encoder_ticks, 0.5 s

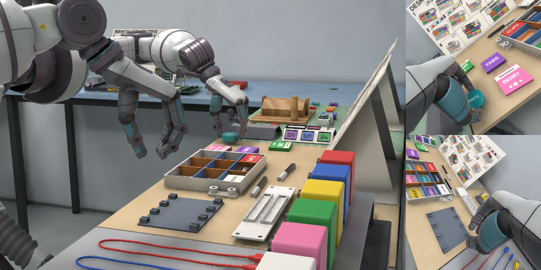R joints 149 76 -99 126 92 -62 17, 626 -272 155, 1 0 -100, 82 57 1, 16, tips 21 40 154, 30 76 154, 6 76 155. L joints -29 89 65 136 65 -61 43, 580 364 33, 2 0 -100, -99 15 -2, 25, tips 21 -26 153, 22 -89 155, 9 -54 86. Torso joints 292. Base. Camera 1042 -1148 406, -33 91 -23, 94 34 -2
3748,2915,924,3479,3098,1338,2247,16,21,40,154,30,76,154,6,76,155,1717,3065,2792,3595,2788,1352,2538,25,21,-26,153,22,-89,155,9,-54,86,292,0,0,2048

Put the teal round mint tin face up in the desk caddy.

3727,2916,944,3480,3094,1335,2248,16,21,39,154,30,76,154,6,76,155,1664,3212,2876,3614,2766,1279,2727,11,22,-39,150,24,-74,152,9,-55,80,294,0,0,2048
